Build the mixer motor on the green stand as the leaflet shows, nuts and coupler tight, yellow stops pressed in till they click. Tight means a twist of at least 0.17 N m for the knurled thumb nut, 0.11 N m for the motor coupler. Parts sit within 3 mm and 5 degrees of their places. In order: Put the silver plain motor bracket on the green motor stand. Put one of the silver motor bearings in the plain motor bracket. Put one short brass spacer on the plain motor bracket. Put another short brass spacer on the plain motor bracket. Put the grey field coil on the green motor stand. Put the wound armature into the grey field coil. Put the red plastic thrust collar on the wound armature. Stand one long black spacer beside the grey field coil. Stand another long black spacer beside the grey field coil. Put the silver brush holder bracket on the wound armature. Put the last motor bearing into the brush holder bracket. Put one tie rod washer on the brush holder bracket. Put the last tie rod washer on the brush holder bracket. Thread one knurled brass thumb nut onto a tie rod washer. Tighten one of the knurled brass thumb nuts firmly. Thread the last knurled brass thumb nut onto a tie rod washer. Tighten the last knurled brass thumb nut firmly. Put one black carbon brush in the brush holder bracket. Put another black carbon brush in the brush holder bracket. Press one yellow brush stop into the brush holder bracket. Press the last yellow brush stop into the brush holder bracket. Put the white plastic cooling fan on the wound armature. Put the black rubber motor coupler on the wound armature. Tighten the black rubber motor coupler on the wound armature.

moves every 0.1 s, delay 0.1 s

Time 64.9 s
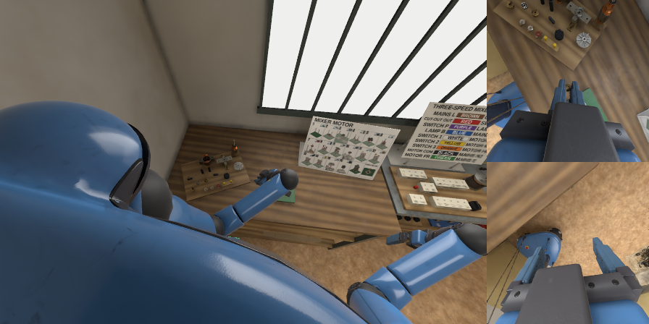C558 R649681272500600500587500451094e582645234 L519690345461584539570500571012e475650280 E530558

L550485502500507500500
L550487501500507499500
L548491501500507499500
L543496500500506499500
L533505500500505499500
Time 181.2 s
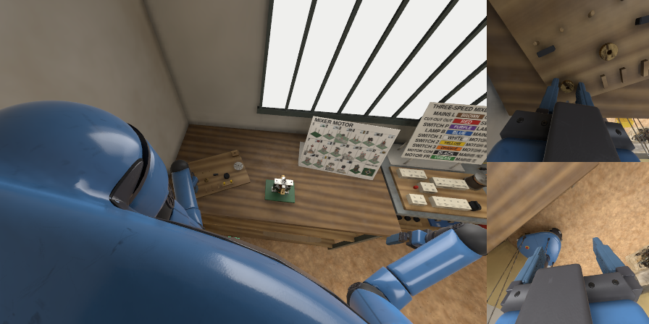C558 R649681272500600500587500451094e582645234 L430724346500600500596500473036e459651273 E530558

hold
hold
L500498500
L500491500
L500484500
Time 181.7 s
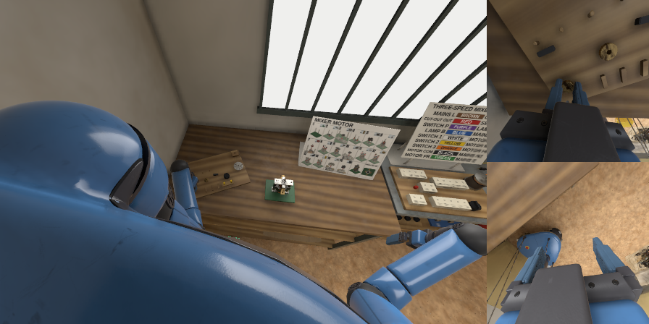C558 R649681272500600500587500451094e582645234 L430724346500600500596500473024e459651273 E530558

L500483500
L500485500
L500492500
hold
L500500500
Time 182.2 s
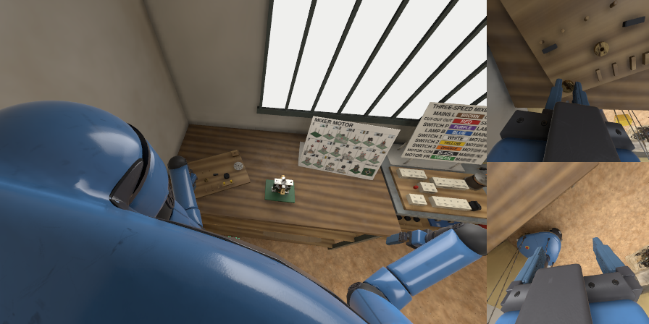C558 R649681272500600500587500451094e582645234 L430717346500600500596500473024e459651272 E530558

hold
L501498500
L505494505500497500500
L512489509500492500500
L523484507500488500500
L534482502500485500500
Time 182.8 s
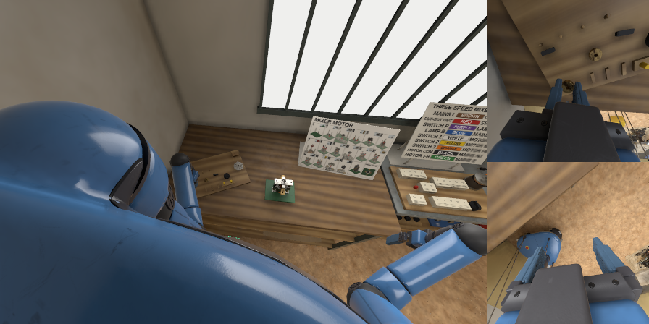C558 R649681272500600500587500451094e582645234 L434713349500600500598500482024e459651273 E530558

L541483497500483499500
L544485493500481499500
L545486491500481499500
L546487491500482499500
L545488492500482499500
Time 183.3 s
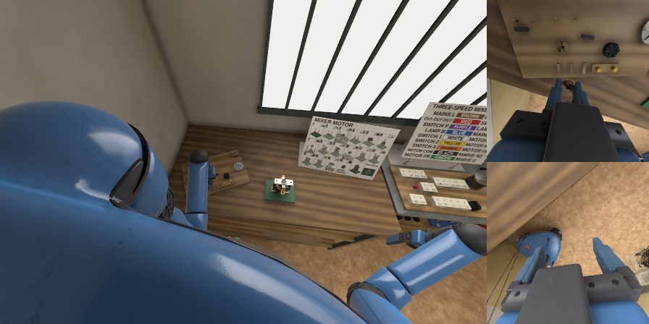C558 R649681272500600500587500451094e582645234 L457705347499600500599500515024e460651268 E530558

L545488493500481499500
L546487494499481499500
L546487495499481499500
L546487496500481499500
L546487498500482499500
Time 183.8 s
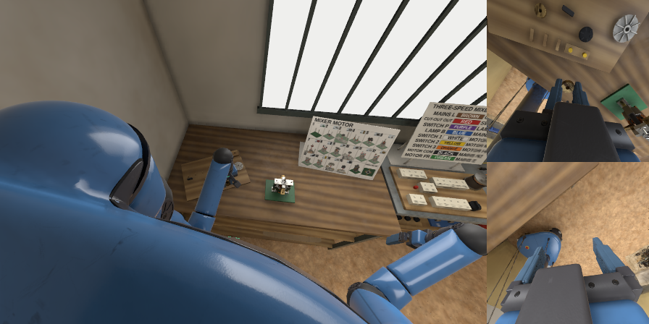C558 R649681272500600500587500451094e582645234 L482698344500600500587500549024e459651268 E530558

L546487500500482499500
L547487502500481499500
L547488503500481500500
L546489504499482500500
L546489506499482499500
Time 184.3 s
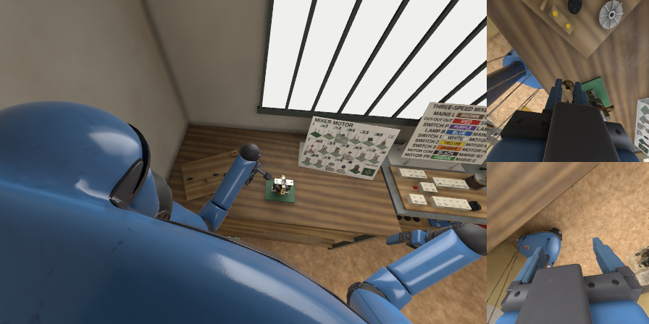C558 R649681272500600500587500451094e582645234 L508691345499600500565500576024e465651278 E530558

L546490508500481499500
L545493507500482499500
L543497506500483499500
L537502504500485500500
L530505501500488500500
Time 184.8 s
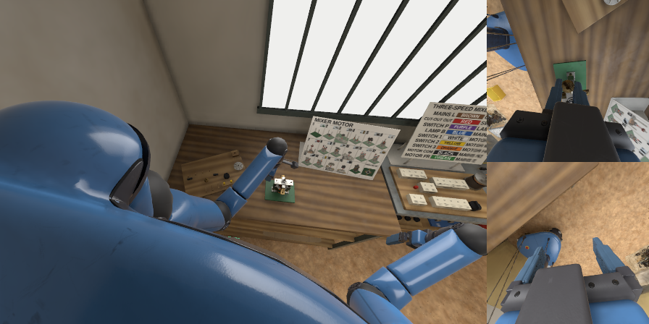C558 R649681272500600500587500451094e582645234 L532688349500600500536501593024e478647290 E530558

L521507498501493499500
L513506497501497499500
L506504498
hold
hold
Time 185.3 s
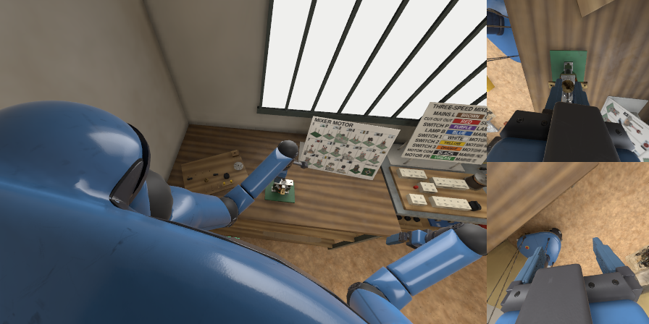C558 R649681272500600500587500451094e582645234 L541691348500600500527500596024e484645293 E530558

hold
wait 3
L500502500
L500505500
L500505500
L500505500
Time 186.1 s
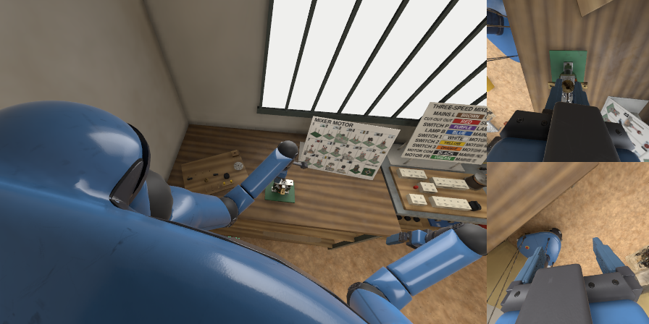C558 R649681272500600500587500451094e582645234 L541692348500600500527500596024e484645293 E530558

hold
hold
hold
L499502500
L499504500500504500500
